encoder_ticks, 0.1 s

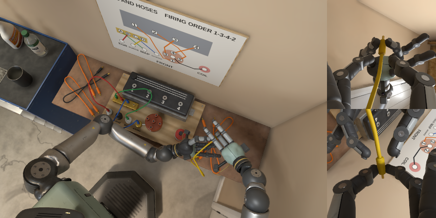R joints 105 56 -88 91 -51 30 55, 658 -171 349, 34 74 -58, -13 65 75, 6, tips 0 -12 144, 23 84 143, 0 11 146, -23 87 141. L joints 58 11 -93 92 59 -12 -117, 621 -161 332, 67 -51 53, -16 60 78, 23, tips 0 21 145, 23 -98 133, 0 -20 146, -23 -103 129. Torso joints 701. Base. Camera 373 -121 1309, 22 20 -96, 67 -74 0
3248,2687,1047,3085,1472,2395,2678,6,0,-12,144,23,84,143,0,11,146,-23,87,141,2711,2178,986,3097,2722,1916,714,23,0,21,145,23,-98,133,0,-20,146,-23,-103,129,701,0,0,2048

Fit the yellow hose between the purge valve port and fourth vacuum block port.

3248,2687,1047,3085,1472,2395,2678,0,0,6,134,23,88,140,0,-18,130,-23,84,143,2716,2175,994,3079,2711,1918,729,23,0,21,145,23,-103,128,0,-20,146,-23,-103,129,701,0,0,2048
